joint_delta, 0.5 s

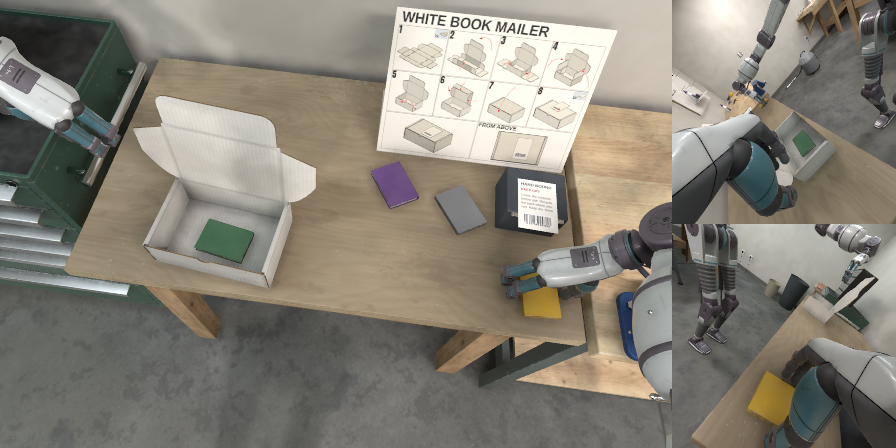R joints 60 57 -52 52 108 -90 -107, 640 -585 889, 0 1 -100, -6 100 1, 85, tips 21 4 153, 30 110 155, 6 110 154. L joints 91 53 -82 87 118 -72 -79, 701 245 1108, 17 -4 -98, 25 97 0, 37, tips 22 -29 153, 30 -87 155, 5 -87 155. Torso joints 556. Base. Camera 303 -221 1698, 46 5 -89, 15 -99 2

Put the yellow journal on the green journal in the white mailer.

R501495502486505495490470t500510500i500487500m500486500 L503499501500499499502501t500500500i500500500m500500500 T499 B500500500
